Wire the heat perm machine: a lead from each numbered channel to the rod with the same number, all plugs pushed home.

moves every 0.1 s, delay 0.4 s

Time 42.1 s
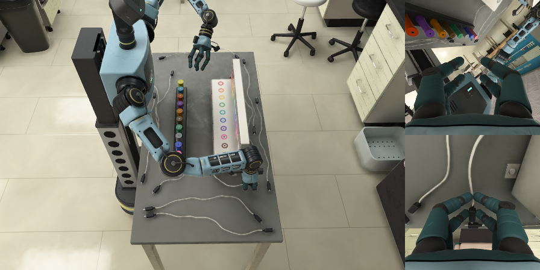C554 R546816410505600500496500600000t519493629i519509629m481512631r481487631e468753397 L491751522474555421555441441027t519522631i519478631m481478631r481522631e456698621

R500495498501498498500 L513519522494478501500
R501496499501498498500 L510518519491478501500
R501496500501498498500i500479489r500526486 L509519515490479500500
R502496500501499498500t500512494i500480489m500475487 L509519510489480499500
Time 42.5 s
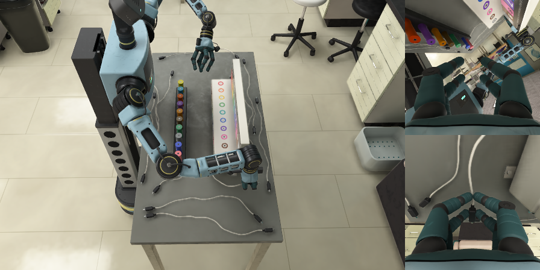C554 R545811408506600502494499600000t519493629i519509629m481512631r481487631e466751394 L497757527487555417569445453027t519522631i519478631m481478631r481522631e452701624

R503496501501499498500r500525487 L508520505488480498500
R503496502502498498500i500481490m500476488 L508521500488480498500
R503496503502498498500t500511495 L507521497488481498500
R503496504501499498500m500477488r500524488 L506520494490484498500
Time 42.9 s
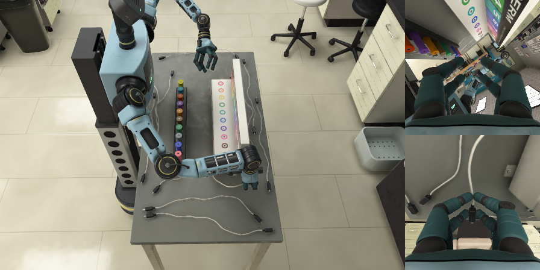C554 R546809407508600503492497600000t519493629i519509629m481512631r481487631e465751393 L502764533509547412579443477027t519522631i519478631m481478631r481522631e443712630

R503497504501499498500 L505519493492486499500e513502497
R503497505501499498500i500482491m500477489 L503517490493488499500e521498497
R503497505501499498500r500523489 L502516489494489499500e526496495
R503497505t500510495m500478489 L502514488495490499500e534490492
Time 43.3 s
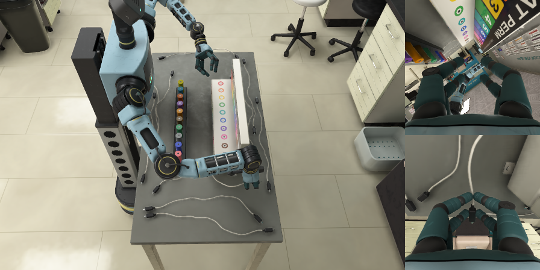C554 R547808408510599505490496599000t519493629i519509630m481512631r481487631e465750393 L505770534529533410580440503027t519522631i519478631m481478631r481522631e437724632

R503497505500499498500i500483491 L502513489496490499500e541484488
R502498505r500522489 L503511491496491499500e544483484
R501498504i500483492m500479490 L504509495498492499500e536486485
L503506498e524490489
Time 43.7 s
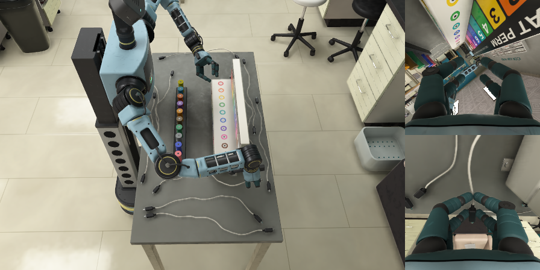C554 R548807409512599506489495599000t519493629i519509630m481512631r481487631e465751393 L507775530542524412577440520028t519522631i519478631m481478631r481522631e442724631

Ri500484492
R499499501r500522490
Rt500509496 L499500501500499500500
hold
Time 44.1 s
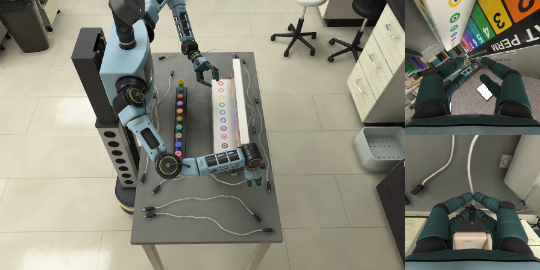C554 R549807411514599506488495599000t519493629i519509630m481512631r481487631e466751394 L508779527550520416575441531028t519522631i519478631m481478631r481522631e455719626

hold
Rr500521490 L499499500
Rm500480491
Ri500485493
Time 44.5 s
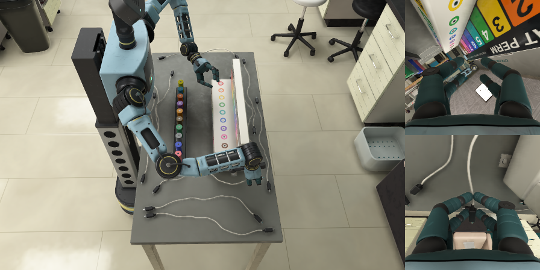C554 R549807411514599506488495599000t519493629i519509630m481512631r481487631e466751394 L508780527552520417574440532028t519522631i519478631m481478631r481522631e458718625

B497495498
Rr500520491 B491487495
Rt500508496m500481491 B483477491
Ri500486493 B477468488
B471460485
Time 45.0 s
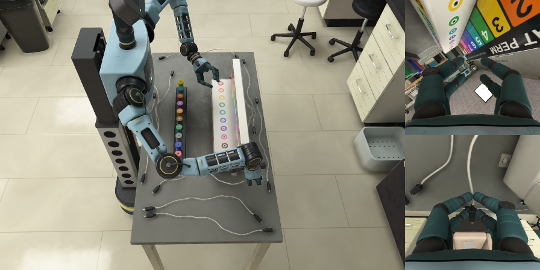C554 R550807411514599506488495599000t519493629i519509630m481512631r481487631e466751394 L509780527553520417574441533028t519522631i519478631m481478631r481522631e458718625

B467454483
B464450481
B462447479
B461446479
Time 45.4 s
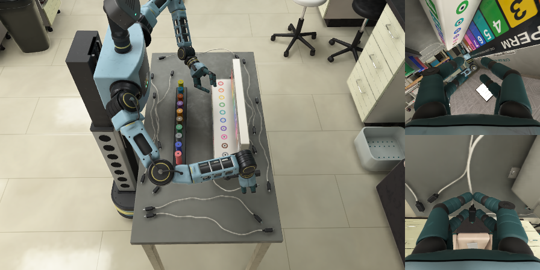C554 R541807400514599506490496599000t519493629i519509630m481512631r481487631e457751383 L503780516550519416574441531028t519522631i519478631m481478631r481522631e454718615

B462447479
B463450481
B466454482
B471460484
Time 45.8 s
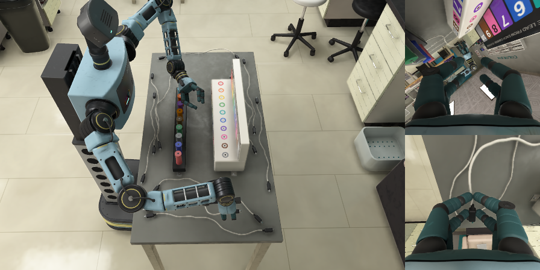C554 R520807371514599505496495600000t519493629i519509630m481512631r481487631e435751360 L488780489546520413576441527028t519522631i519478631m481478631r481522631e445718591

R500499502500500500500 B477467487
R501499502 B482475491
B489484494
B496493497
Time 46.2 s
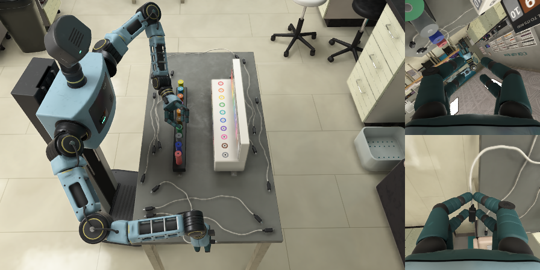C554 R495807342515599505502495600000t519493629i519509630m481512631r481487631e411751337 L471780462541520411577440522028t519522631i519478631m481478631r481522631e434718567

hold
hold
hold
hold
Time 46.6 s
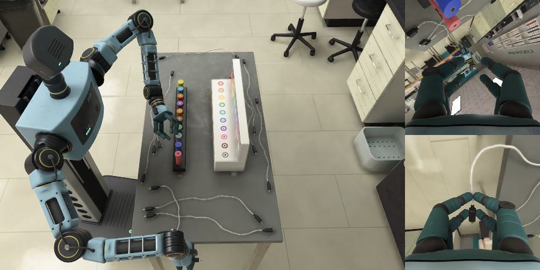C554 R482807328515599505505495600000t519493629i519509630m481512631r481487631e398751326 L461780449538520410578440520028t519522631i519478631m481478631r481522631e428718555

hold
hold
hold
hold
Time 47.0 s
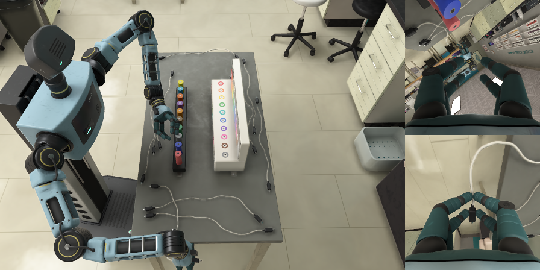C554 R483807329515599504505495600000t519493629i519509630m481512631r481487631e397751326 L462780450538520409578441520028t519522631i519478631m481478631r481522631e428718555

hold
hold
hold
L499499501
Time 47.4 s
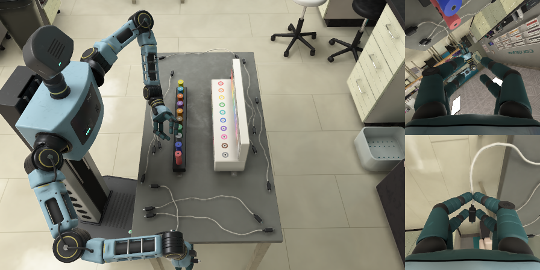C554 R482807328515599504505495600000t519493629i519509630m481512631r481487631e397751326 L462780449538520409578441520028t519522631i519478631m481478631r481522631e428718555

L502497504499499499500
L507493509497498497500
Ri500486493 L513487515495496495500
L517480521493495494500
L520474527490495492500e476500514
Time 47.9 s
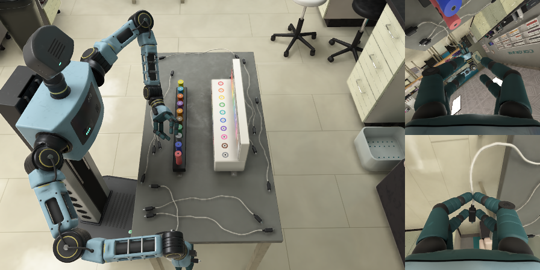C554 R482807328515599504505495600000t519493629i519509629m481512631r481487631e397751326 L462780449538520409578441520028t519522631i519478631m481478631r481522631e428718555

L519469532487495491500e470503516
L515466534484497490500e466511516
L508464533482500489500e461522517
L498466529480504489500e461531514
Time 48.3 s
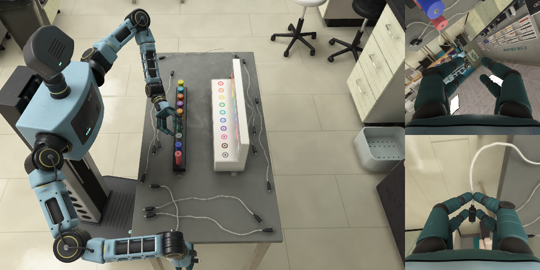C554 R482807328515599504505495600000t519493629i519509629m481512631r481487631e397751326 L466775454542512410574438526028t519522631i519478631m481478631r481522631e424718558

L487470522478509490500e461540509
L476476510478516492500e467551503
L465483495480523493500e474561495
L455491476483532494500e487568486
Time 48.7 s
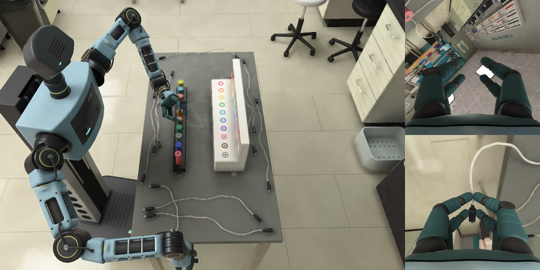C554 R482807328515599504505495600000t519493629i519509629m481512631r481487631e397751326 L472764465545492411566436539028t519522631i519478631m481478631r481522631e413721563

Rm500480491 L446501458488540495500e501575475
L440509443494547494500e518574464
L434517431503552493500e533568453
L429524424513556490500e547557444
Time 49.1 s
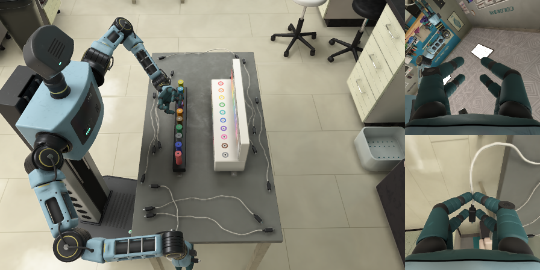C554 R482807328515599504505495600000t519493629i519508629m481512631r481487631e397751326 L464756468527466410568440543028t519522631i519478631m481478631r481522631e401736565

L427533423524556485500e559544436
L430541428534554479500e567528431
L439550437543548472500e570511427
Rm500481491 L453557448549540465500e569495426
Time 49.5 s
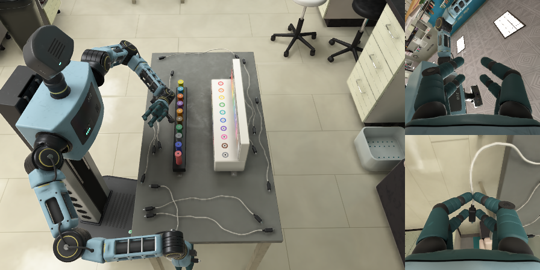C554 R482807328515599504505495600000t519493629i519508629m481512631r481487631e397751326 L443759450478459411578438509028t519522631i519478631m481478631r481522631e404760556

L472561459552530458500e565481426
L492560470550521453500e558470429
L511554478546512449500e550463434
L527545484540505447500
